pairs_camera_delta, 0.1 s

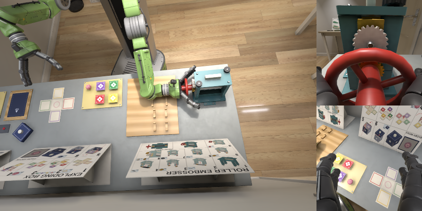R -503 -133 807, 43 85 30, -87 48 -11, 126, tips 18 -74 147, 18 74 147, -18 74 147, -18 -74 147. L 201 -92 909, 99 -8 -11, 4 94 -33, 126, tips 18 100 127, 18 -102 129, -18 -102 128, -18 101 130. Base. Camera 918, -12 -33 -94

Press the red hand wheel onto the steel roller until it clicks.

R: position x=+3 y=-1 z=-1 rotation rx=+0.0 ry=-0.1 rz=+0.1 ring ring_x=+0 ring_y=+0 ring_z=+0 | L: position x=-32 y=+1 z=+3 rotation rx=-0.4 ry=-0.9 rz=-0.1 thumb thumb_x=+0 thumb_y=+2 thumb_z=-1 index index_x=+0 index_y=-1 index_z=-2 middle middle_x=+0 middle_y=+0 middle_z=+0 ring ring_x=+0 ring_y=+1 ring_z=-1 | base forward=+0 left=+1 turn_left=+0.1
